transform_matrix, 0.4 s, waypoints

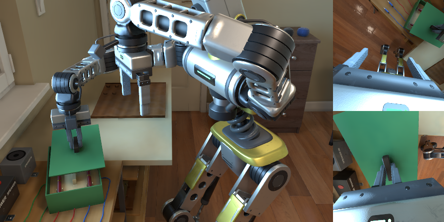R 499 -129 128, -1 0 -100, -98 19 1, 15. L 382 132 368, 0 0 -100, 0 -100 0, 110. Base. Camera 612 793 698, -38 -80 -46, -90 43 -2
right matrix: -0.185 -0.983 -0.007 0.499 -0.983 0.185 -0.004 -0.129 0.005 0.006 -1.000 0.128; gripper: 0.015
left matrix: 1.000 0.001 0.001 0.382 0.001 -1.000 0.001 0.132 0.001 -0.001 -1.000 0.368; gripper: 0.110
base: 0.000 0.000 0.000

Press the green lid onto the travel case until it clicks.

right matrix: -0.170 -0.985 0.000 0.522 -0.985 0.170 -0.002 -0.107 0.002 -0.001 -1.000 0.101; gripper: 0.000
left matrix: 1.000 0.001 0.001 0.382 0.001 -1.000 0.000 0.132 0.001 0.000 -1.000 0.369
